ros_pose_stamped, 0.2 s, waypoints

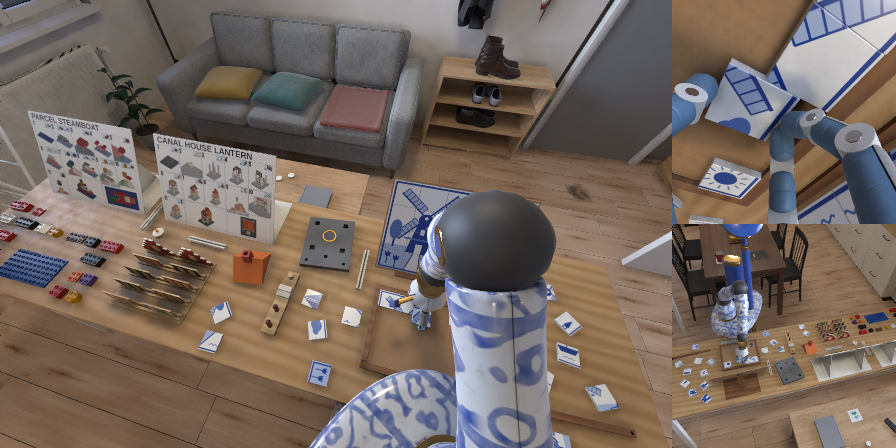R 356 220 32, 13 -7 -99, 85 52 7, 33, tips 0 -58 148, 5 3 145, -9 3 147. Base. Head 45 54. Camera -8 203 789, 42 42 -81, 71 -71 0
pose: {position: {x: 0.3557, y: 0.2199, z: 0.0317}, orientation: {x: 0.488, y: 0.870, z: 0.001, w: 0.073}}
gripper: {position: 0.0326}
thumb: {thumb_x: 0.0000, thumb_y: -0.0579, thumb_z: 0.1483}
index: {index_x: 0.0046, index_y: 0.0035, index_z: 0.1453}
middle: {middle_x: -0.0086, middle_y: 0.0031, middle_z: 0.1472}
base: {forward: 0.0000, left: 0.0000, turn_left: 0.000}
head: {pan: 0.785, tilt: 0.936}

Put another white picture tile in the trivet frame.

pose: {position: {x: 0.3557, y: 0.2199, z: 0.0315}, orientation: {x: 0.488, y: 0.869, z: 0.002, w: 0.074}}
gripper: {position: 0.0181}
thumb: {thumb_x: 0.0000, thumb_y: -0.0639, thumb_z: 0.1473}
index: {index_x: 0.0018, index_y: 0.0004, index_z: 0.1434}
middle: {middle_x: -0.0036, middle_y: 0.0021, middle_z: 0.1452}
base: {forward: 0.0001, left: -0.0001, turn_left: 0.000}
